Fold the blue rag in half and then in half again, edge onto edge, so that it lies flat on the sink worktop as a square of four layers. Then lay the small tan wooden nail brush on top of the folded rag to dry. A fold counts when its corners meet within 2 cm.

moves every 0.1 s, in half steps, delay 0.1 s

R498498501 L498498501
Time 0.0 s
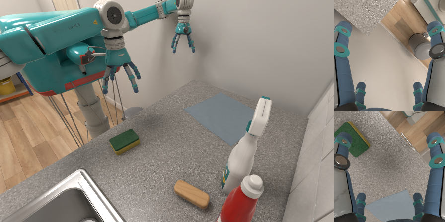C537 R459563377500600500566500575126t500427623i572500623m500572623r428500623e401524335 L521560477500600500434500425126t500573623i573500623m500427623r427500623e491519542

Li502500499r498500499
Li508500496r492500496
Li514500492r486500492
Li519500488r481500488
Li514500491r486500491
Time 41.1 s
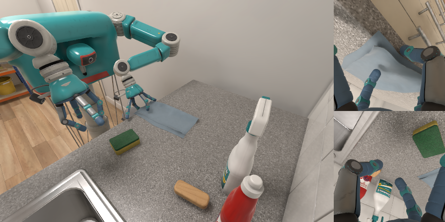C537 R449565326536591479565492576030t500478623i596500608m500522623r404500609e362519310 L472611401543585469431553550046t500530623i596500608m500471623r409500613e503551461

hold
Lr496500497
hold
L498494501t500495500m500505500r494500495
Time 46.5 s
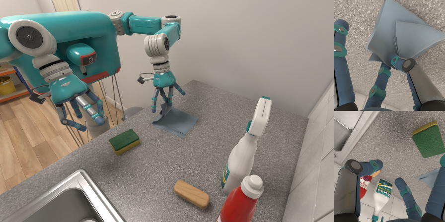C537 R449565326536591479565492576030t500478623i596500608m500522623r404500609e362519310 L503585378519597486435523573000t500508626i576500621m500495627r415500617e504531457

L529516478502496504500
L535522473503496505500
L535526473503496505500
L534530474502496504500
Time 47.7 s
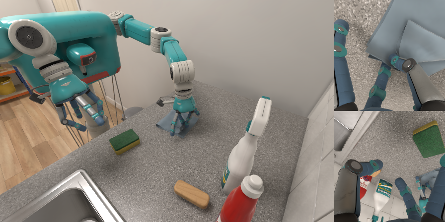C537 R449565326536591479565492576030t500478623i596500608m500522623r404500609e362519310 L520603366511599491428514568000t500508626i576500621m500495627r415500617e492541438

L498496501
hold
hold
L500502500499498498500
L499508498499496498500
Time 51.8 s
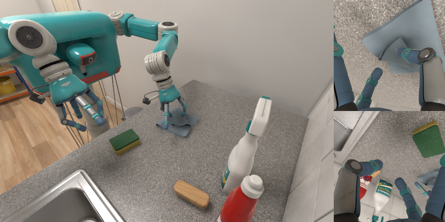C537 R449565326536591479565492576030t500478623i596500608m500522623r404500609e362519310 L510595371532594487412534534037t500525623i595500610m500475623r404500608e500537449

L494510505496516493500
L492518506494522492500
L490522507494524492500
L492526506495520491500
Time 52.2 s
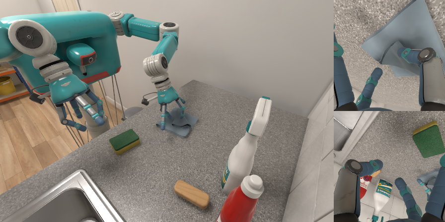C537 R449565326536591479565492576030t500478623i596500608m500522623r404500609e362519310 L509599372534592479420540545037t500525623i595500610m500475623r404500608e502539453

L494526505496516493500
L496520505497510495500
L497514504
L498506501
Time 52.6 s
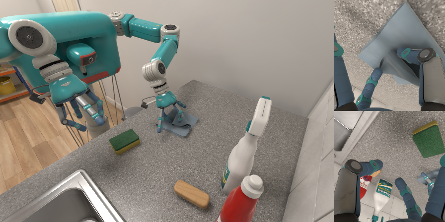C537 R449565326536591479565492576030t500478623i596500608m500522623r404500609e362519310 L508604373536590475426544551037t500525623i595500610m500475623r404500608e503541455

hold
hold
hold
L504496503t500495500i502500498m500505500
L509496504
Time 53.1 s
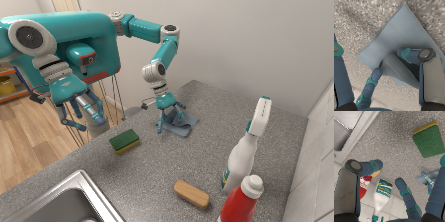C537 R449565326536591479565492576030t500478623i596500608m500522623r404500609e362519310 L508605373536590475426544551036t500525623i595500610m500475623r404500608e502541455

L511498503501500502500t500495500m500505500
L508500503502502504500t500495500m500506500
L504500500502502504500t500495500i502500498m500505500
L504500500504500503500t500495500m500506500
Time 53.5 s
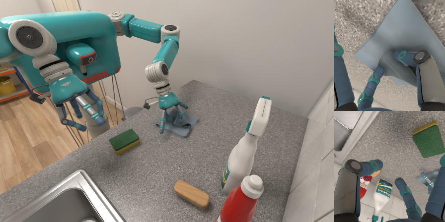C537 R449565326536591479565492576030t500478623i596500608m500522623r404500609e362519310 L510605373535591476425542551023t500518623i594500610m500481623r404500608e503541455

L502498499504500503500t500495500m500506500
L499496498502500504500t500495500m500506500
L498496501t500495500m500506500
L496498502502500504500t500495500m500506500
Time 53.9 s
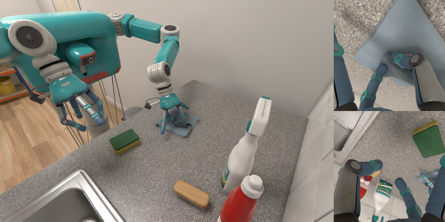C537 R449565326536591479565492576030t500478623i596500608m500522623r404500609e362519310 L511605373532592478424539552011t500512623i594500610m500488624r404500608e502541455

L496498505t500495500m500506500
L495496503502500504500t500495500m500507499
L496498505504500503500t500495499m500508501
L495498503504500503500t500494500m500508501
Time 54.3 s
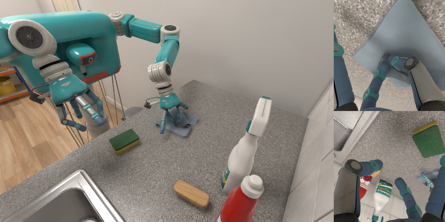C537 R449565326536591479565492576030t500478623i596500608m500522623r404500609e362519310 L510606373530593479423536553001t500507624i594500610m500493626r404500608e502541454

L495498503502500504500t500493499m500509499
L497498504m500508497
L500498504501500502500t500491495i502500499m500515494r501500501
Lt500486492i499500501m500523489r504500503
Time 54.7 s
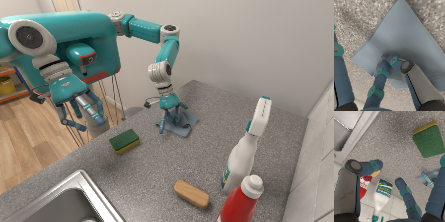C537 R449565326536591479565492576030t500478623i596500608m500522623r404500609e362519310 L510606374528594480423534553000t500506626i594500610m500493628r404500608e502541454

L498496501t500483489i496500503m500528484r505500504
Li495500504r505500504
L498496501500498500500i495500504r505500504
L501492502501494502500i495500504m500527485r505500504
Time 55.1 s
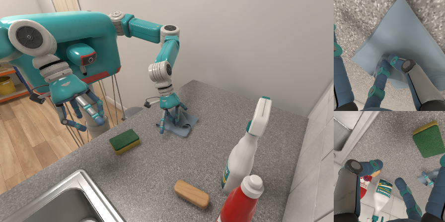C537 R449565326536591479565492576030t500478623i596500608m500522623r404500609e362519310 L510606374528594481422534553000t500507626i591500613m500494628r409500612e502541454

L504484503501488506500i494500504r506500504
L508480503502482508500r506500504
L511478503500478509500r506500504
L513480504501476511500i496500502r506500503
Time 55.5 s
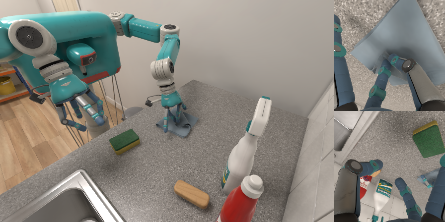C537 R449565326536591479565492576030t500478623i596500608m500522623r404500609e362519310 L511602374525596485414529543000t500508626i584500618m500495627r416500617e502540453

L517482507501474511500i495500503r506500503
L517482507501472511500i495500503r506500503
L518484509501472511500i496500502
L517488507502474508500r504500502
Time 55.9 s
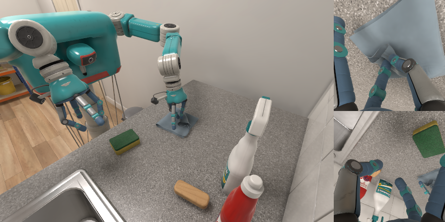C537 R449565326536591479565492576030t500478623i596500608m500522623r404500609e362519310 L515600375520597489406522527000t500508626i580500620m500495627r422500620e502539453

L514490506501478506500
L512492505500484504500i498500501
L507494505500488504500i498500501
L505494504
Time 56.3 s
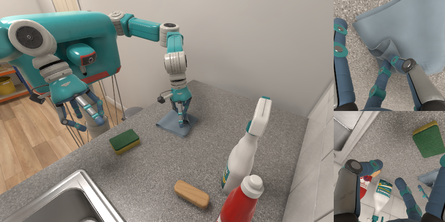C537 R449565326536591479565492576030t500478623i596500608m500522623r404500609e362519310 L518598377517598492402517513000t500508626i577500621m500495627r425500622e501538452

L501496502500498500500
hold
Li499500500
L498498501500498500500
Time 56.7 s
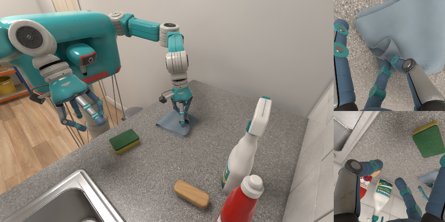C537 R449565326536591479565492576030t500478623i596500608m500522623r404500609e362519310 L518598377516598493402517510000t500508626i576500622m500495627r425500622e501538452

L505496504499492503500
L513496507497486504500
L519498510496478505500
L522498511496474505500
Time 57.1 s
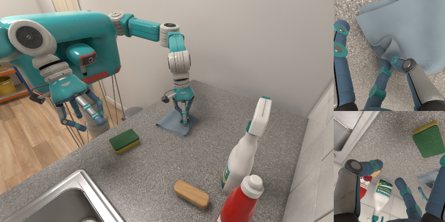C537 R449565326536591479565492576030t500478623i596500608m500522623r404500609e362519310 L520598378515599493401515503000t500508626i575500622m500495627r425500622e502539452

L524500512497472506500
L526502511497472506500
L526504511497470506500
L524504512497470506500
